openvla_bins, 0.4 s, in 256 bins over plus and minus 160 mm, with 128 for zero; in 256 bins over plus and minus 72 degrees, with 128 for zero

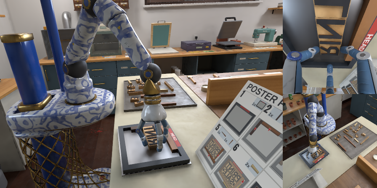R 53 179 647, 8 99 13, 94 -4 -33, 63, tips 0 -40 147, 34 20 146, -34 20 146. Base. Camera 452, -4 -92 -39

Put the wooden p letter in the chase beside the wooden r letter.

127 111 125 128 128 128 124 128 126 128 131 130 128 126 129 128 128 128 128
